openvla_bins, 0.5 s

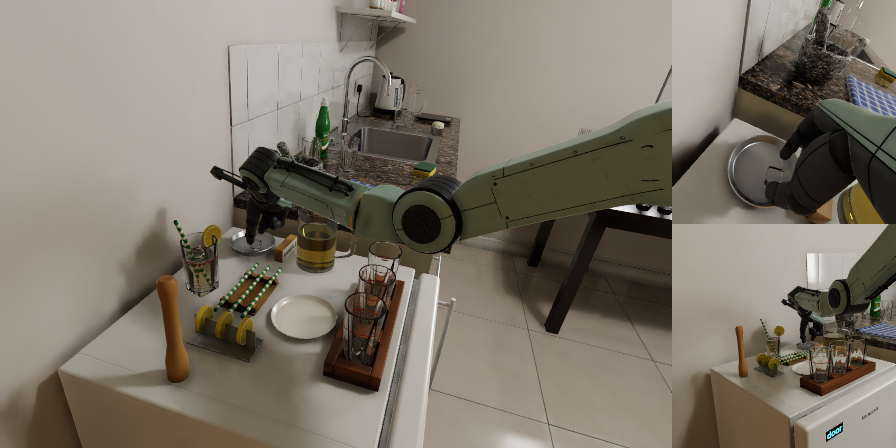R -196 22 972, -33 80 50, 31 -41 86, 21, tips 20 28 148, 20 84 150, 8 52 90, -13 49 80. Camera 527, 9 -89 -45

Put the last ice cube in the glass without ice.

125 144 136 128 126 127 45 128 128 128 128 128 128 128 128 128 128 128 128
